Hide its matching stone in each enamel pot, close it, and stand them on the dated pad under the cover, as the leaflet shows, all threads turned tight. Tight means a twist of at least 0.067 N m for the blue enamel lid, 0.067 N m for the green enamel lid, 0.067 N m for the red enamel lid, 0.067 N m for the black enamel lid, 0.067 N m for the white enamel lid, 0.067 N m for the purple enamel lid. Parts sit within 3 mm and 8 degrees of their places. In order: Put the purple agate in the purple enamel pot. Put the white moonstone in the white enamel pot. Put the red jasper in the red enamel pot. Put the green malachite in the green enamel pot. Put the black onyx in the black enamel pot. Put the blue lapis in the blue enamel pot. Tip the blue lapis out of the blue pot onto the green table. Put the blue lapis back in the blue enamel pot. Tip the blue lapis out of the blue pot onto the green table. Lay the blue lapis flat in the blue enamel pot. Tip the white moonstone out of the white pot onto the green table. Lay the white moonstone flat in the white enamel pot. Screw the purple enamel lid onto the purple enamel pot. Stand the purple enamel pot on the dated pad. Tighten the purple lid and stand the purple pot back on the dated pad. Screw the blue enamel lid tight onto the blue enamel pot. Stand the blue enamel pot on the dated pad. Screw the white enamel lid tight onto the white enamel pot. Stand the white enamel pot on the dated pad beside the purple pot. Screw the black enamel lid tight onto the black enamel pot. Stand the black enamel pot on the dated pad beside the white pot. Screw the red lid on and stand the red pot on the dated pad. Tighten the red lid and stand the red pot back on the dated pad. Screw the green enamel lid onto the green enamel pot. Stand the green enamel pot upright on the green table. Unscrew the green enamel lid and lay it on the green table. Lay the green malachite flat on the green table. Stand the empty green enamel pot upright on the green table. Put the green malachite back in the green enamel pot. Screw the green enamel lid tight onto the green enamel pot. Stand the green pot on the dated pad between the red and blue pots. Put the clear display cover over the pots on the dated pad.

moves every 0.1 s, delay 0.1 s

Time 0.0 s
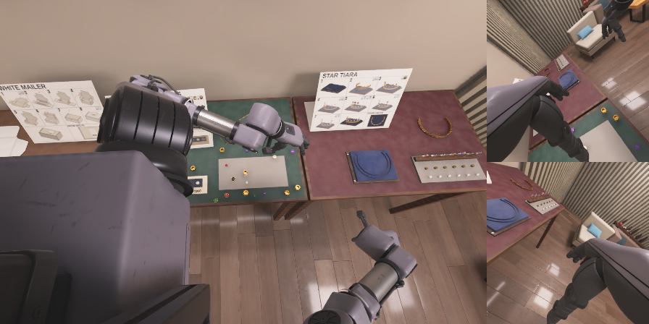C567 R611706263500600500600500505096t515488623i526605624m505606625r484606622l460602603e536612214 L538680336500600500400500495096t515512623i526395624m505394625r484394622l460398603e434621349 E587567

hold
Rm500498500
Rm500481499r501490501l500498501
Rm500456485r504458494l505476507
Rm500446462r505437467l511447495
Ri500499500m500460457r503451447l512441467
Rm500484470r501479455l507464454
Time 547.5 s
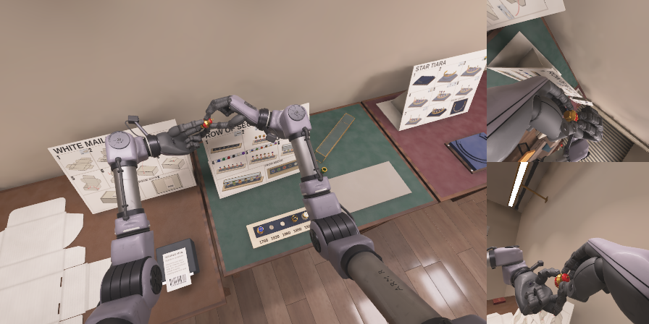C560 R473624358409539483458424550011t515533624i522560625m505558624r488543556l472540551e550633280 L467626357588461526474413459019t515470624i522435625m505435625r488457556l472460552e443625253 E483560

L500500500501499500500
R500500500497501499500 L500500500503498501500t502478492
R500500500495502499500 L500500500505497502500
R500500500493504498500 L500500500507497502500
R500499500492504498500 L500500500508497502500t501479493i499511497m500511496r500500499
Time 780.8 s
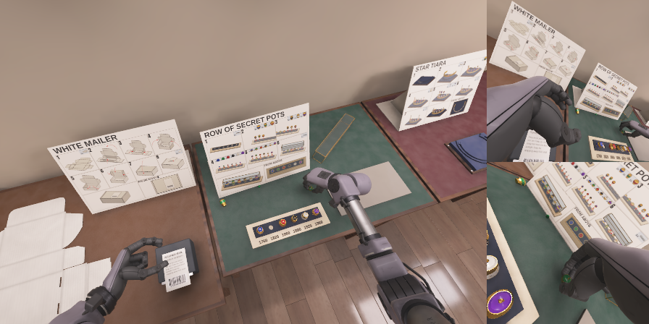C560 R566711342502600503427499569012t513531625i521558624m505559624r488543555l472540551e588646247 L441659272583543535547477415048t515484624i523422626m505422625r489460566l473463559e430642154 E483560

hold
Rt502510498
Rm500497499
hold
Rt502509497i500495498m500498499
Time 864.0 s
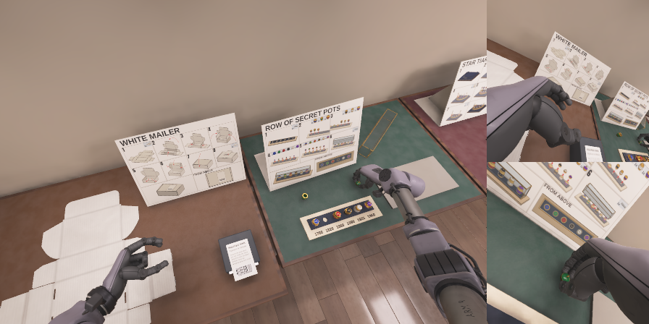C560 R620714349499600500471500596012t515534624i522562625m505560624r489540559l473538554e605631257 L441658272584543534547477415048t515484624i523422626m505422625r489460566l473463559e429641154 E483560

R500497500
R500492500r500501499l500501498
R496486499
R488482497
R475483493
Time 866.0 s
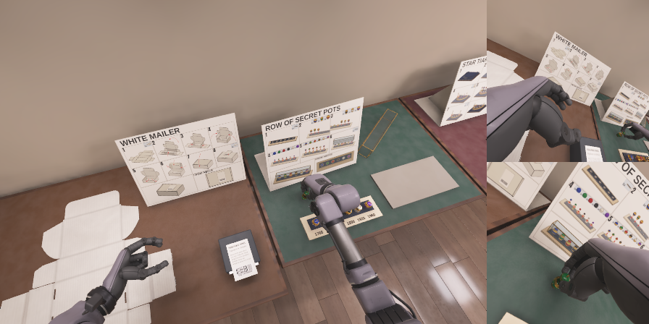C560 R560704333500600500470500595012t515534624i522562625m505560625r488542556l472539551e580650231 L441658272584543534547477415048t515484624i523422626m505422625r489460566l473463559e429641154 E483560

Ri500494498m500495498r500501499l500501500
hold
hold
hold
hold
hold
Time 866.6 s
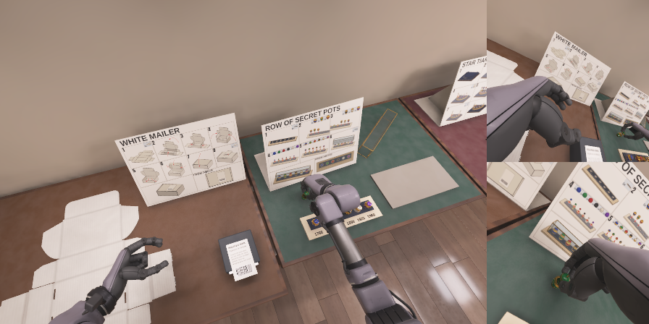C560 R560704333500600500470500595012t515534624i522562625m505560625r488543556l472540551e580650231 L441658272584543534547477415048t515484624i523422626m505422625r489460566l473463559e429641154 E483560

R499502500501500500500
R499504499502500500500
R499506498
R500506498
R500505500
R500503500
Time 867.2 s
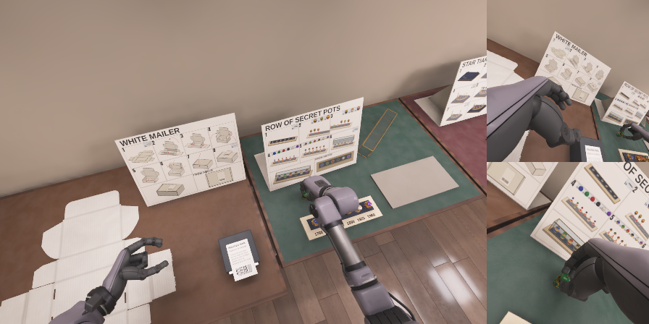C560 R560706333500600501470499595012t515534624i522562625m505560625r488543556l472540551e579650230 L441658272584543534547477415048t515484624i523422626m505422625r489460566l473463559e429641154 E483560

R500502500
R500502500
hold
hold
hold
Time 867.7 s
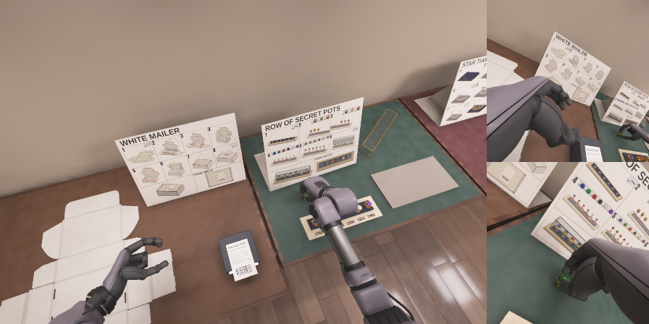C560 R560707333500600501470499595012t515534624i522562625m505560625r488543556l472540551e579650230 L441658272584543534547477415048t515484624i523422626m505422625r489460566l473463559e429641154 E483560

Rt501508498m500496498
R500501500t500506499i500495499m500497499
R500502500i500496499
Rt500506499m500498499r500500501
Ri500497499
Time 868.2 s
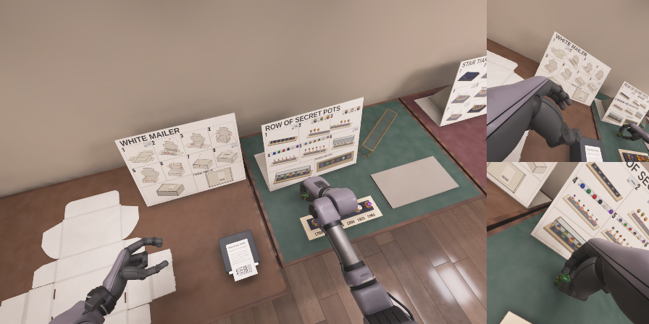C560 R560707333500600501470499595012t515533624i522562625m505560625r488543556l472540551e579650230 L441658272584543534547477415048t515484624i523422626m505422625r489460566l473463559e429641154 E483560

Rl500499501
Rt501506498r500499501
Rm500499500
Rt501507498m500498500r500499502l500500501
R500501500500503500500t501514496i500493498m500495498
R500501500500506500500t502521492i499489496m500491496r500501500
R500502499500510500500t503521492r500501499l500500499
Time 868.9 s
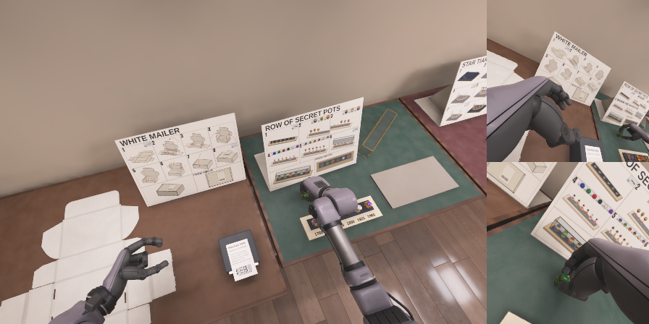C560 R560707333500600502471499596012t515534624i522562625m505560625r488542558l472539553e578650230 L441658272584543534547477415048t515484624i523422626m505422625r489460566l473463559e429641154 E483560

R500501499500513500500m500491496r500501498
R499501499500515500500t503519493l500501499
R499500500500514500500l500501499
R499496500500509500500
R500491500
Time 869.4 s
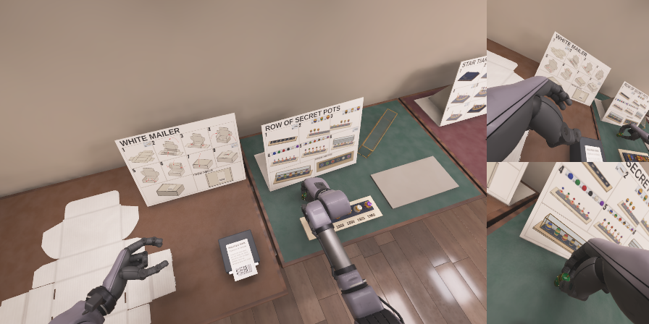C560 R560707333500600502493498600011t515535624i522562625m505560625r488543556l472540551e573652228 L441658272584543534547477415048t515484624i523422626m505422625r489460566l473463559e429641154 E483560

R500488500500501499500
R500487500500500499500
R500488500500496500500
R500489500500492500500
R501491500499491500500
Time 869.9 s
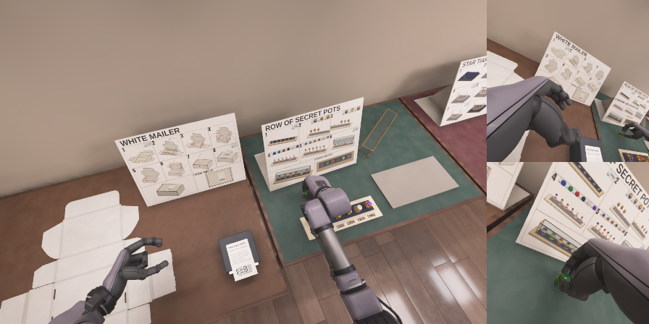C560 R560702333500600502494498600011t515535624i522562625m505560625r488543556l472540551e573652228 L441658272584543534547477415048t515484624i523422626m505422625r489460566l473463559e429641154 E483560

R499491500499490500500
R499492500500490500500
R499492499500490500500
R500494498500491500500
R500494499500491500500
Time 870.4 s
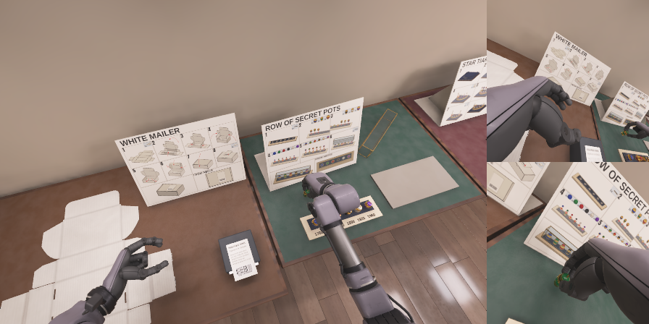C560 R560698333501600501477499597011t515535624i522562625m505560625r488543556l472540551e578651229 L441658272584543534547477415048t515484624i523422626m505422625r489460566l473463559e429641154 E483560

R499494499500490500500
R499493499499490500500
R499493499499490501500
R499493500500490501500
R500494499500490500500
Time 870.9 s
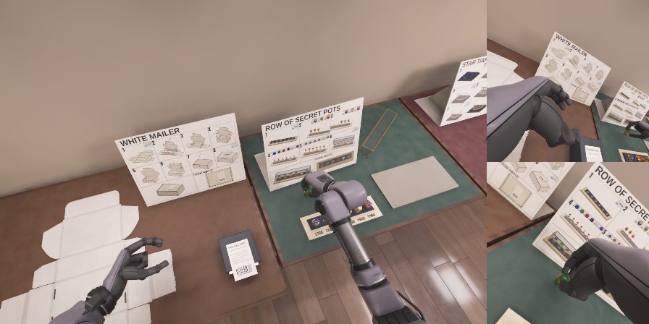C560 R559694332500600501461499592011t515535624i522562625m505560625r488543556l472540551e584649230 L441658272584543534547477415048t515484624i523422626m505422625r489460566l473463559e429641154 E483560

R499494499500491500500
R499494499499491500500
R498494499499491500500
R499493498500490500500
R499493498500490501500
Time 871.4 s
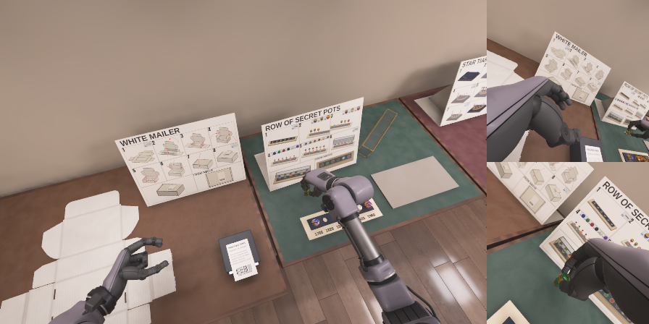C560 R559691331500600500446500584011t515535624i522562625m505560625r488543556l472540551e589647233 L441658272584543534547477415048t515484624i523422626m505422625r489460566l473463559e429641154 E483560

R499493498500490501500
R498492499500491500500
R497492498500491500500
R497493497499491500500
R499495497499494500500
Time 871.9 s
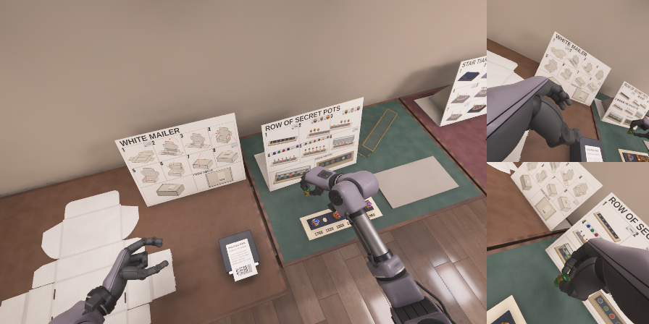C560 R558688330500600501432499574011t515535624i522562625m505560625r488543556l472540551e593645235 L441658272584543534547477415048t515484624i523422626m505422625r489460566l473463559e429641154 E483560

hold
hold
hold
hold
R487499505498496506500 L494508511497498496500t500499500i500502500m500502500
R474499509496492512500 L488515523493495492500
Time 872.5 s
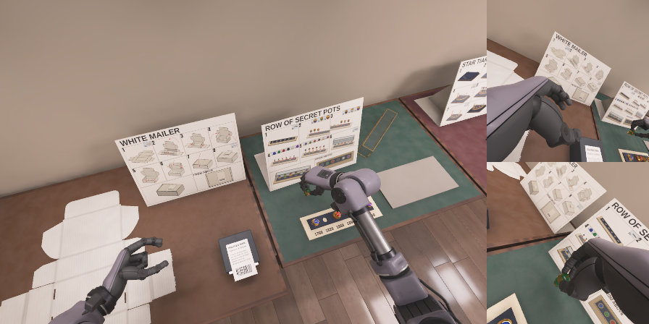C560 R557686330500600500428500570011t515535624i522562625m505560625r488543556l472540551e595644236 L441658272584543534547477415048t515484624i523422626m505422625r489460566l473463559e429641154 E483560

R465495513496490515500 L483518534491494488500
R463491512496490516500 L483519537490494486500
R460487511497490518500 L482520541489493484500
R459482513498490518500 L483517546488493482500
R457478514500489518500 L486513552487494480500
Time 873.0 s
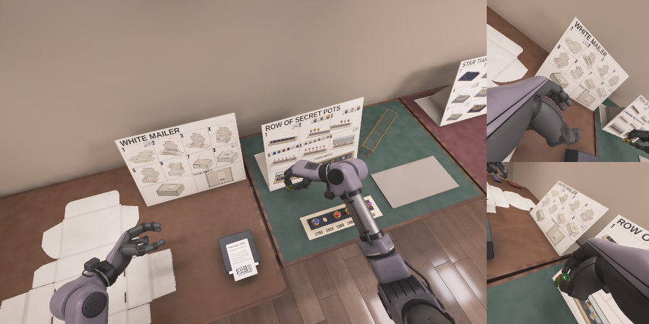C560 R540683334476597492420485558011t515535624i522562625m505560625r488543556l472540551e587644247 L434667288588530537547454425045t515483624i523423626m505423625r489460566l473463559e428648173 E483560

R456475515501489519500 L489509555486495478500
R456471516501490519500 L494502558485497476500
R457468516502490519500 L499495559485499475500
R458466517503491519500 L506486558485501476500
R458465517504491519500 L512480556485503477500
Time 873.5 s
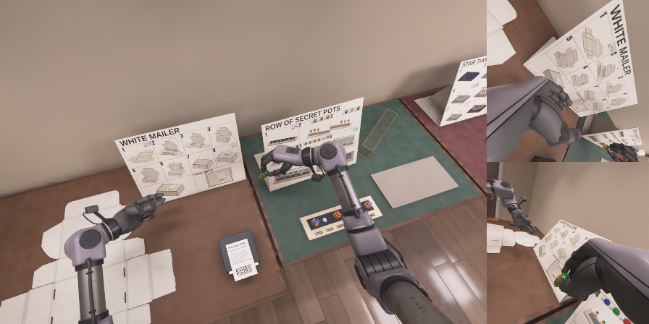C560 R514668343446583485420455540011t515535624i522562625m505559625r488543556l472540551e573641264 L430668320592498538521419445045t515483624i523423626m505423625r489460566l473463559e426645215 E483560

R461464517504492518500 L519473550486504479500
R463463516504493517500 L523469544486506482500
R465463515504493517500 L527466537487507484500
R466462515505494517500 L530463532489507486500
R469462515505495516500 L532464527490507488500
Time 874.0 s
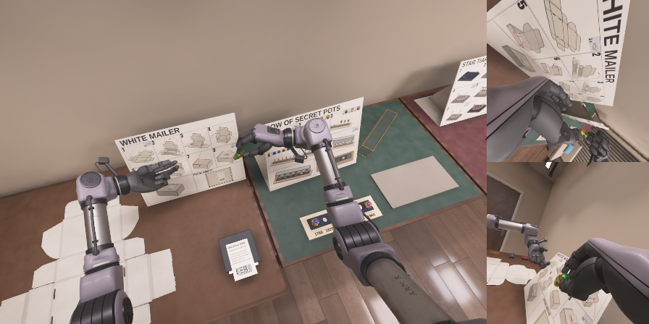C560 R495650350427566482432432527011t515535624i522562625m505559625r488543556l472540551e563634276 L440653342591476533488407464045t515483624i523423626m505423625r489460566l473463559e427632240 E483560

R472464512505495515500 L532466522491507490500
R474464512504495514500 L531466519492507492500
R477466512504496513500 L529467516493507493500
R480469510504497512500 L527471512493506494500
R483473507503498511500 L524475509494506495500
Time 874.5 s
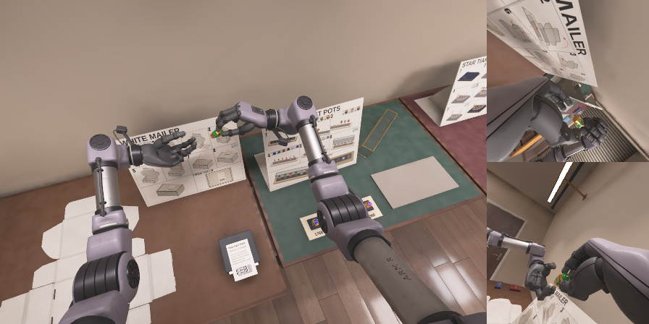C560 R480631357414546480451414515011t515535624i522562625m505559625r488543556l472540551e553622288 L456635353589464527468407482045t515483624i523423626m505423625r489460566l473463559e432619256 E483560

R490483504502499506500 L514485505
hold
hold
hold
hold
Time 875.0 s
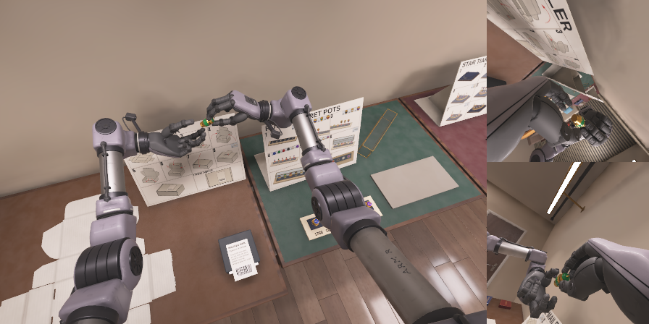C560 R476623359410538479459409511011t515535624i522562625m505559625r488543556l472540551e549616292 L462628355589462524463408488045t515483624i523423626m505423625r489460566l473463559e435613261 E483560

hold
hold
L500500500
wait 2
R499500500 L501500500
hold
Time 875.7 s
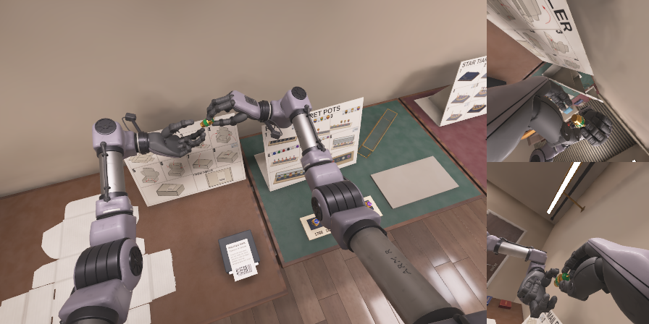C560 R476623359410538479459409511011t515535624i522562625m505559625r488543556l472540551e549617292 L462628355589462524463408488045t515483624i523423626m505423625r489460566l473463559e435613260 E483560

hold
hold
R500500500500499501500 L504498502t500497500i500504500m500504500
L509495503500500499500t500493500i499507500m500507500
R500499500500499500500 L511494504t500490500i499510500m500510500
L511495503t500489500i499511500m500510500
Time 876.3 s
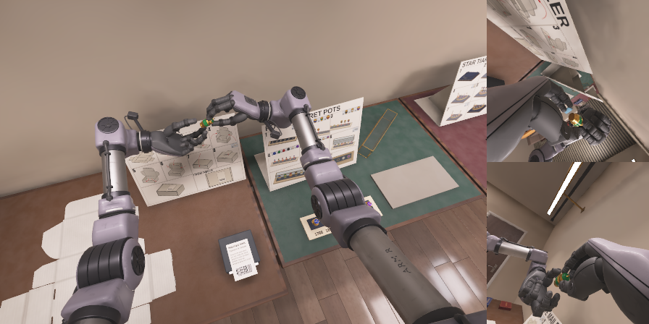C560 R475623359410537479460409511011t515535624i522562625m505559625r488543556l472540551e549616293 L465627356589461524463408488035t515479624i523429626m505429625r489460566l473463559e436613261 E483560

L509496503t500490500i499506500m500505500
L507497502t500496500i500505500m500505500
R500500500499500500500 L504498501t500501500i500502500m500501500
Rt503518494 L503500501501499501500t500492497i499507498m500505498r500500499l500500499
R500500500498501499500 Lt501485495i499508497m500507497r500500497l500500497
